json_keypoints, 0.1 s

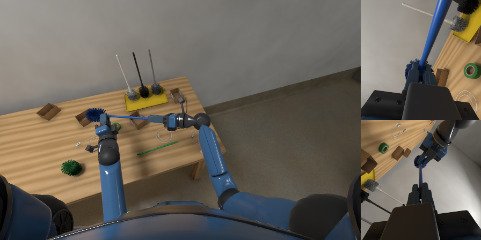R 482 129 1111, 17 97 -14, -68 22 70, 9. L 513 362 1076, 92 38 -8, -3 -13 -99, 14. Base. Head 0 55. Camera 103 0 1641, 57 0 -82, 0 -100 0
{"right": {"points": [460.9, 11.7, 1127.8, 491.6, 125.4, 1100.5, 471.8, 131.9, 1120.7]}, "left": {"points": [402.4, 316.1, 1085.6, 512.3, 359.8, 1059.3, 513.3, 364.4, 1093.4]}, "base": [0.0, 0.0, 0.000], "head": [-0.002, 0.960]}

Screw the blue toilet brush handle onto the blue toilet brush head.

{"right": {"points": [460.3, 11.7, 1127.9, 488.0, 126.5, 1104.2, 474.3, 130.9, 1118.1]}, "left": {"points": [402.4, 316.0, 1085.9, 512.4, 361.0, 1066.7, 512.9, 363.6, 1086.5]}, "base": [0.1, -0.1, 0.000], "head": [-0.003, 0.960]}
